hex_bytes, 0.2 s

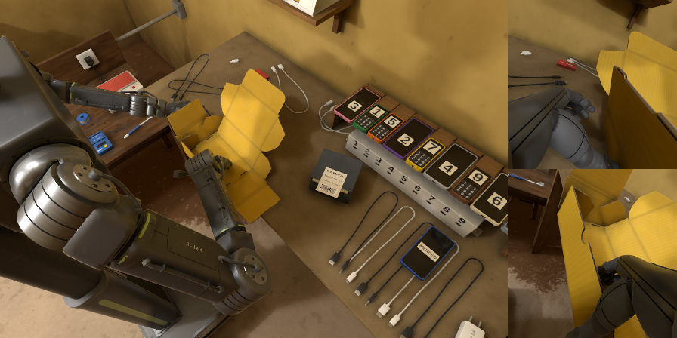R -183 797 481, -3 99 -12, 12 13 98, 81, tips 13 -8 103, 17 89 104, 3 90 105, -11 90 102, -23 88 86. L -253 772 698, 70 46 -54, -60 -3 -80, 69, tips 13 5 104, 18 -77 105, 3 -77 106, -10 -77 102, -23 -78 90. Base. Camera 1668, -7 84 54, 100 9 0

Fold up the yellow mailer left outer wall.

8008008008008008000008008008008008008008008008008008008008008008008387128466F67E88BE35E7FC7D5801800800800800800800800800800800800800800800800
